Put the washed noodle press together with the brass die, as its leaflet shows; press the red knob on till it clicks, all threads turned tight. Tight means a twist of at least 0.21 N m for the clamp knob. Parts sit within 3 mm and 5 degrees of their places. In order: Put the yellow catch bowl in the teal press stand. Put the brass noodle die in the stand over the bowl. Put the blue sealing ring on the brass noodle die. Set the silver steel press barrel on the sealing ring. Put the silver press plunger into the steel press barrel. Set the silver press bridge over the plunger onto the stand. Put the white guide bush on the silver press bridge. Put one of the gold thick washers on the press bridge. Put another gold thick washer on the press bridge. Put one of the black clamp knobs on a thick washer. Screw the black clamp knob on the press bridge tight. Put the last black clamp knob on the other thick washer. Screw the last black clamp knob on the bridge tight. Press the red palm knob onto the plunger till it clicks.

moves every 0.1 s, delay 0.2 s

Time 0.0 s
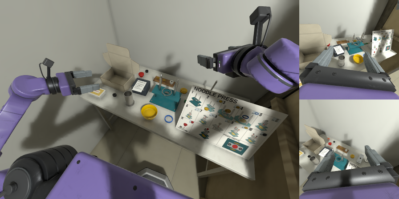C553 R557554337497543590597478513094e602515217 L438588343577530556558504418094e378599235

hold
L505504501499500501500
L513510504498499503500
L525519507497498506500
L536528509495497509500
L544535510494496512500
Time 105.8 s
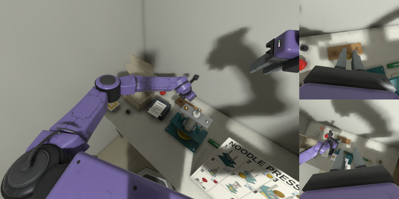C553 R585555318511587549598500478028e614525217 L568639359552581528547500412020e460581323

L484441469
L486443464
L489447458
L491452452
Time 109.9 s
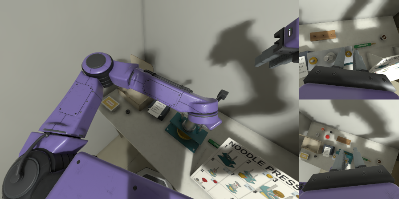C553 R585549318511587549598500478028e614525218 L566612304552581528547500412028e461559321

R499493500e501502505 L451500498491487507500
Re502502503 L446510510491486508500
L443516519492488507500
L441519524493490506500
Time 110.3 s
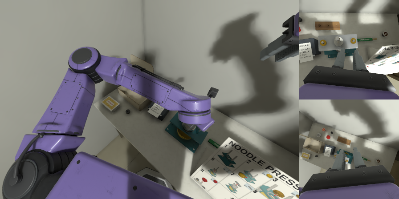C553 R585544318511587549598500478028e614525220 L552609301544586527557496418028e454554322

L441521526494491505500
L442522527494491505500
L444523528494491506500
L445523530494490506500
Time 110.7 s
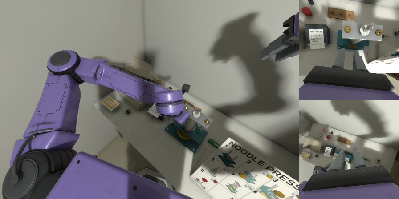C553 R585544318511587549598500478028e614525220 L533615309536590524566494426028e436557322

L445524530494490506500
L446526530493489506500
R500500500 L447527529493489506503
L448528530493489507500
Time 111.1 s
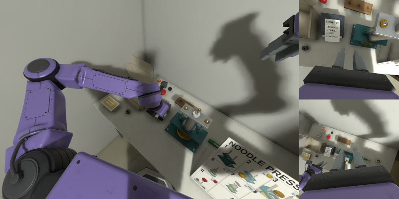C553 R585544318511587549598500478028e614525220 L513623319528594521575493434028e417562318

L449529530493489507504
L450531530492488507500
L451532530492488507504
L453534530493488507500
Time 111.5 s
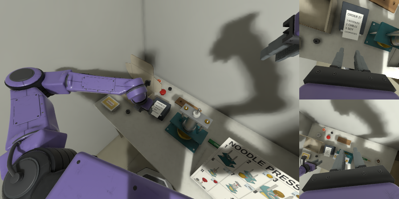C553 R585544318511586549598500478028e614525221 L496633330518597516583493445034e404566312

L454535531493488507504
L455536531493488506500
L456536530493489506504e494513496
L459536529494490506500
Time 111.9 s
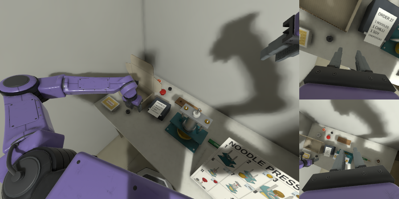C553 R585544318511586549598500478028e614525221 L479644340509599508591496458042e398570308

L462536526494490506500
L473532519496493504500
L484526510498496502500
L494517504
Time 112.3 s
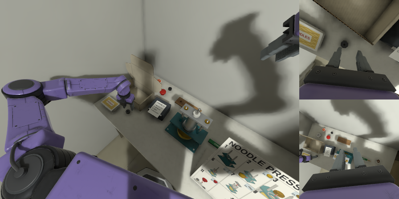C553 R585544318511586549598500478028e614525221 L465657350501600501596499470046e397574307

L498509501
hold
hold
hold
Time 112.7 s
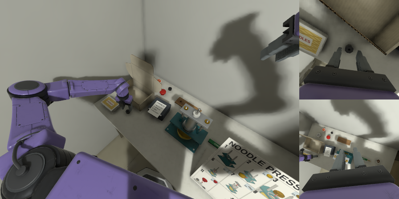C553 R585544318511587549598500478028e614525221 L462663352500600500596500472046e398576308

L500506500
L500511500
L500517499
L500519499
L500519500
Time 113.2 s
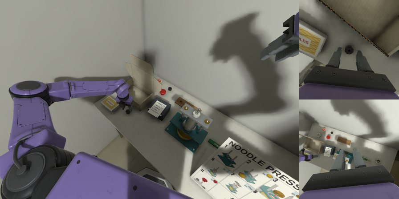C553 R585544318511587549598500478028e614525221 L462665352500600500596500472046e398576308

L500516500
L500510500
hold
L500502500
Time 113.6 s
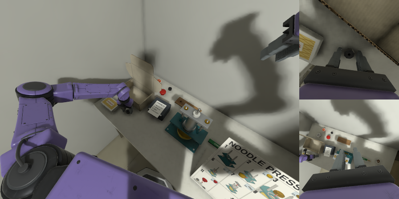C553 R585544318511587549598500478028e614525221 L462672352500600500596500472046e400578309

hold
L500500500500500500460
L500500500500500500460
L500500500500500500460
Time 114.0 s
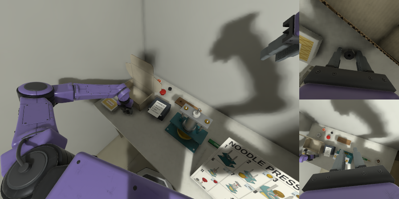C553 R585544318511587549598500478028e614525221 L462673352500600500596500472046e400579310

L500500500500500500490
L500500500500500500490
L500499500500500500490
hold
hold
L500500500
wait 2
L501490500
L503480499
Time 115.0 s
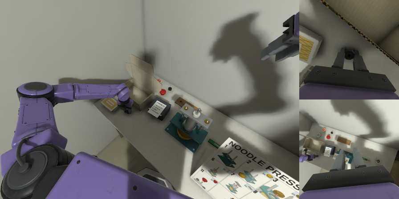C553 R585544318511587549598500478028e614525221 L462673352500600500596500472029e400579310

L511466497
L520460493500499500500
L531454490
L539453487
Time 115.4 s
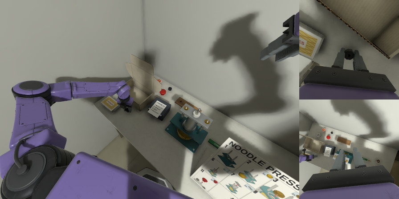C553 R585544318511587549598500478028e614525221 L464665351501600500596499472029e400577309

L544452486499499501500
L546452485
L546453485499498500500e524486514
L546454485
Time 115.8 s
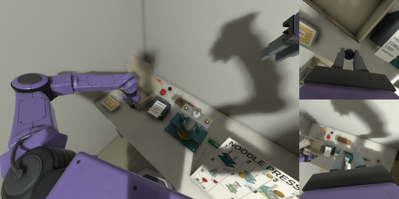C553 R585544318511587549598500478028e614525221 L478649347500600500596500474029e403571312

L546455484
L547456484500499500500
L549457483
L551459483500499500500
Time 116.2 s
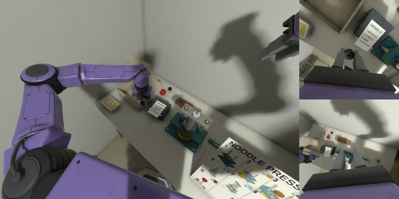C553 R585544318511587549598500478028e614525221 L494633342500600500597500475029e413566317

L552460483500499500500
L553463482
L554465481500499500500
L555467481500499499500
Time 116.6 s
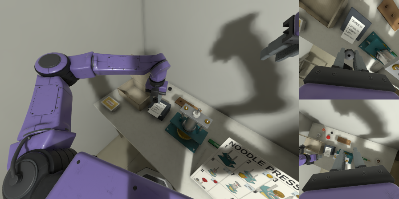C553 R585544318511587549598500478028e614525221 L511618336500600500597500476029e427559321

L556470480500499499500
L556475480500499499500
L552486481500499499500
L545499484500498499500
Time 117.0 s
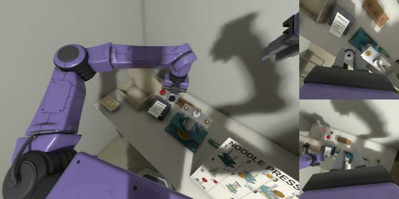C553 R585544318511587549598500478028e614525221 L530607329500600500597500478029e444553321

L531510489
L518515494
L507516498
L502516499
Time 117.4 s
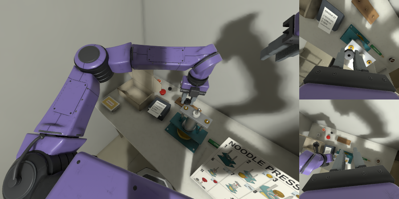C553 R585544318511587549598500478028e614525221 L545606324500600500598500479029e460552319

L501511499
L500507500
hold
L500501500
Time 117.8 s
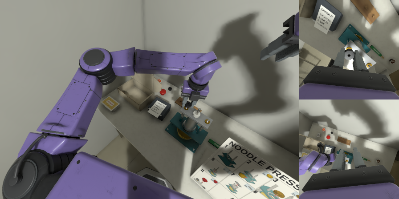C553 R585544318511587549598500478028e614525221 L546611323501600500598499479029e462554320

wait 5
L499501500
L499503500
L499505499
L500506499
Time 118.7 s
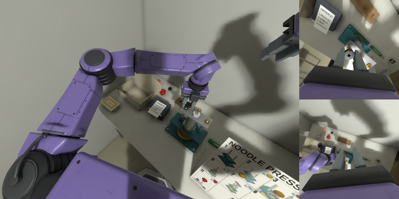C553 R585544318511587549598500478028e614525221 L546612323501600500598499479029e462555320

L500505500
L500503500
hold
hold
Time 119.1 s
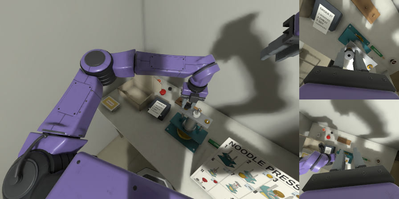C553 R585544318511587549598500478028e614525221 L546613323501600500598499479029e462556320

L500501500500513500500
L500501500500527500500
L500501500500545500500
L500501500500557500500
L500501500500565500500
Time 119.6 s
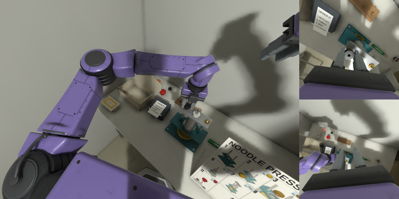C553 R585544318511587549598500478028e614525221 L546614323501600500596499472029e462555320

L500501500500567500500
L500501500500567500500
L500501500500567500500
L500501500500567499500
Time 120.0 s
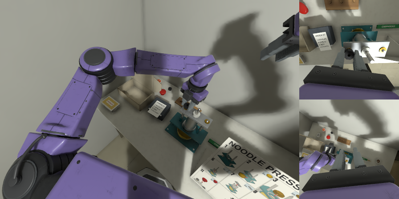C553 R585544318511586549598500478028e614525221 L546614323500600500550500413029e463553319

L500501500500567499500
L500501500500567500500
L499501500500568500500
L499501500500568499500
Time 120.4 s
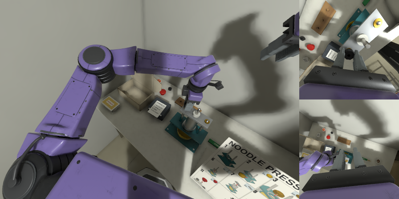C553 R585544318511586549598500478028e614525221 L546614323500600500472500404029e463551319

L499501501500567499500
L499501501500567500500
L500501501500567500500
L500501501500567500500
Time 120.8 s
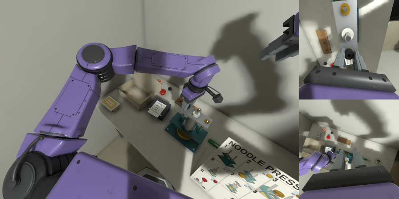C553 R585544318511586549598500478028e614525221 L546614323500600500411500455029e463550318

L500501501500565500500
L500501501500558500500
L500501501500547500500
L500501501500529500500
